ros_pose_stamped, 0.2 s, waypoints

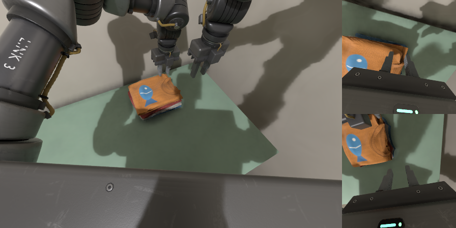R 493 -76 206, 6 13 -99, 51 -86 -8, 34. L 607 65 103, 6 13 -99, 51 -86 -9, 30. Base. Camera 118 4 530, 51 3 -86, 5 -100 0
right_pose: {position: {x: 0.4934, y: -0.0762, z: 0.2062}, orientation: {x: -0.963, y: -0.260, z: -0.046, w: 0.055}}
right_gripper: {position: 0.0343}
left_pose: {position: {x: 0.6071, y: 0.0645, z: 0.1028}, orientation: {x: -0.963, y: -0.260, z: -0.046, w: 0.057}}
left_gripper: {position: 0.0304}
base: {forward: 0.0000, left: 0.0000, turn_left: 0.000}

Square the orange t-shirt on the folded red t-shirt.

right_pose: {position: {x: 0.4935, y: -0.0761, z: 0.2064}, orientation: {x: -0.963, y: -0.260, z: -0.046, w: 0.055}}
left_pose: {position: {x: 0.6062, y: 0.0654, z: 0.1006}, orientation: {x: -0.963, y: -0.260, z: -0.047, w: 0.057}}
base: {forward: 0.0002, left: 0.0000, turn_left: 0.000}
